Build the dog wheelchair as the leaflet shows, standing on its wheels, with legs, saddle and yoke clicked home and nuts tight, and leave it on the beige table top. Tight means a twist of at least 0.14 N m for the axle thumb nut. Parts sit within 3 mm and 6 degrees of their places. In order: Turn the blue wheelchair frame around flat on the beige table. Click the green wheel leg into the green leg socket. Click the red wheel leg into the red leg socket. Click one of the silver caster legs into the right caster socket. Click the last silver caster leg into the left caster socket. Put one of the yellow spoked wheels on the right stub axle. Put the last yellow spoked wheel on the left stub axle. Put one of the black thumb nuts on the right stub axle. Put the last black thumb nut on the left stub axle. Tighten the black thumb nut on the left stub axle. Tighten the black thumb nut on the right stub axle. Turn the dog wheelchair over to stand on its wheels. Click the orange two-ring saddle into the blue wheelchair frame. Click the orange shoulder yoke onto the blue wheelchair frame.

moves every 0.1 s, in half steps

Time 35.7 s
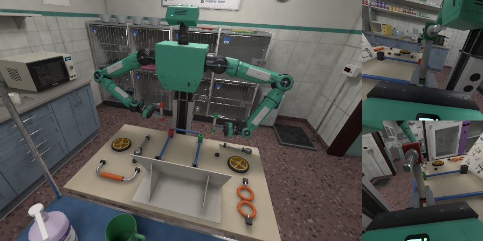C531 R477646505595523480480500402015e354601568 L560652487402500520520499598015e659574500

L498498503
hold
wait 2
R499500502 L498498503
R497502500
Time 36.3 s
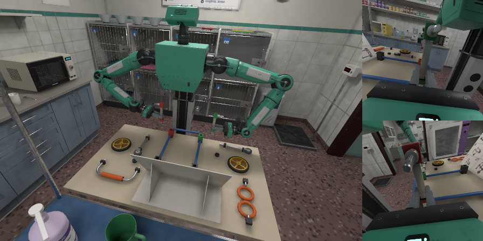C531 R477646505595523480480500402015e354601568 L560652487402501521521499598015e659574500

hold
L499500502
hold
L499498502
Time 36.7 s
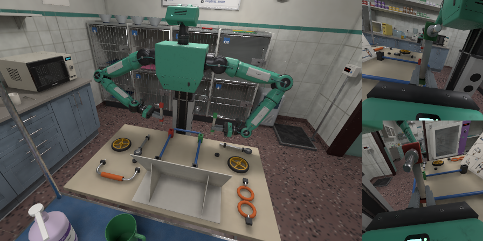C531 R477646505595523480480500402015e354601568 L560652487402500521521499598015e659574500

R514502501 L485498504
R542508494 L460500510
R563512489501500498500 L442502514
R568512488 L436504512e487538488
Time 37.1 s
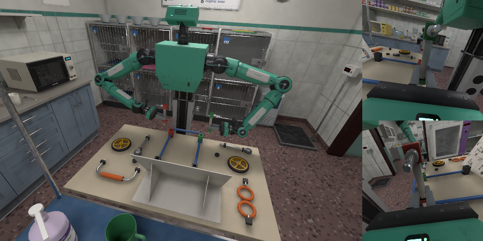C531 R485648504595523480480501402015e357608562 L552652488402500521521499598015e658578500

R559518491500502500500 L442506511499500502500
R539526494 L452508511
R520522500 L469508512
R508510503e506510495 L487504508
